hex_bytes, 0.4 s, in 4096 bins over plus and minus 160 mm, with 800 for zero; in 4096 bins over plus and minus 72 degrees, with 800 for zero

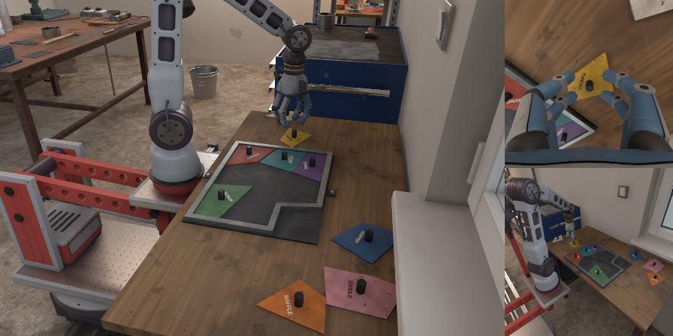R 118 495 1147, -1 100 0, 83 1 56, 40, tips 18 -28 147, 18 28 147, -18 28 147, -18 -28 146. Base. Camera 1352, 0 50 86, 100 0 0

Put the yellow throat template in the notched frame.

7FA800899800800800BF480084A8018007C68018007C37FF80082A7FF800800800
